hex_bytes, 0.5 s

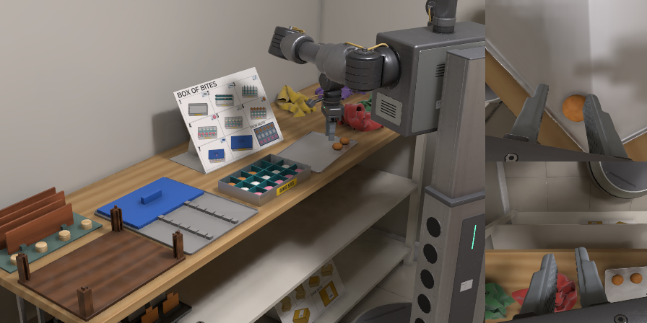R 679 675 2373, -1 100 0, -42 0 -91, 20. L 313 919 2306, 0 100 -1, -13 0 99, 37. Camera 991, 0 41 91, 100 1 0

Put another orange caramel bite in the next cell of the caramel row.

800800800800800800D196668FF8DE800800800AA0
